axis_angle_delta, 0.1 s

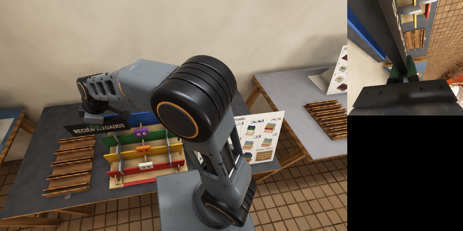R 369 388 358, 0 35 -94, -100 0 0, 12. Base. Camera 12 155 848, 57 -10 -81, -17 -99 0

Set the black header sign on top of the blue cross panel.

position: 2.2 -4.6 1.6; rotation: -0.99 0.06 0.13 0.3; gripper: 0.0
base: 0.0 0.0 0.0
